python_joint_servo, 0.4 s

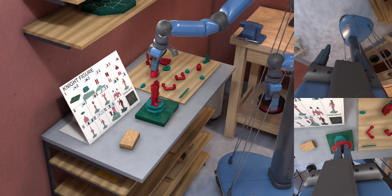R joints -25 46 58 -10 -97 54, 666 17 1107, 17 -10 -98, -51 -86 0, 11. L joints -2 -49 144 0 -99 2, 133 214 1010, -7 1 -100, 0 -100 -1, 78. Torso joints 845. Base. Camera 849 1808 2170, -7 -82 -57, -100 8 1
right.servo_j([-0.438, 0.807, 1.009, -0.168, -1.699, 0.942])
right.gripper.move(0.011)
left.servo_j([-0.035, -0.861, 2.510, -0.006, -1.723, 0.035])
left.gripper.move(0.078)
torso.move(0.845)
base.move(0.000, 0.000, 0.000)

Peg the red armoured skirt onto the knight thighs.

right.servo_j([-0.484, 0.864, 0.857, -0.170, -1.611, 1.003])
right.gripper.move(0.000)
left.servo_j([-0.054, -0.861, 2.511, -0.005, -1.724, 0.054])
